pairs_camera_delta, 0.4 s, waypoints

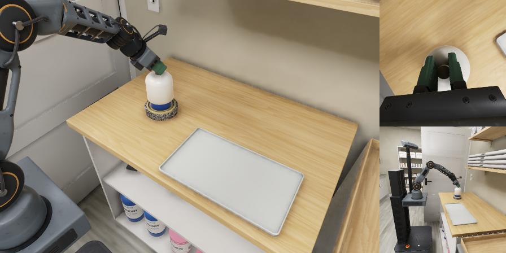R -105 -205 916, 56 36 75, 51 57 -65, 21. Camera 648, 0 -74 -67

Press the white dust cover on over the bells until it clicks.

position x=+0 y=+19 z=+16 grip=-20
